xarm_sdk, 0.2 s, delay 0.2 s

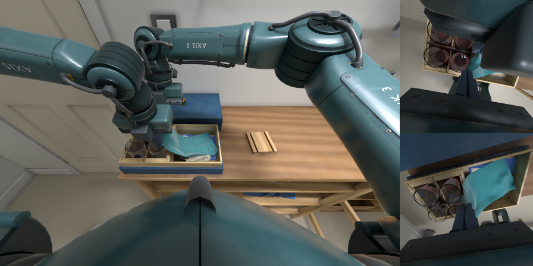R 408 104 136, -21 0 -98, 0 -100 0, 4. L 343 118 139, 20 0 -98, 0 -100 0, 2. Base. Head 0 48. Camera 108 0 428, 67 0 -74, 0 -100 0
right.set_servo_cartesian([408.2, 103.7, 135.8, 179.9, 12.3, -0.2])
right.set_gripper_position(32)
left.set_servo_cartesian([342.8, 117.6, 138.6, -179.9, -11.6, -0.2])
left.set_gripper_position(13)
base.move(0.0, 0.0, 0.0)
head.move(0.1, 48.1)

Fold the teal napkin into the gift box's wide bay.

right.set_servo_cartesian([411.6, 85.1, 135.3, 179.8, 12.3, -0.2])
right.set_gripper_position(0)
left.set_servo_cartesian([345.2, 95.6, 138.2, -179.9, -12.1, 0.3])
left.set_gripper_position(0)
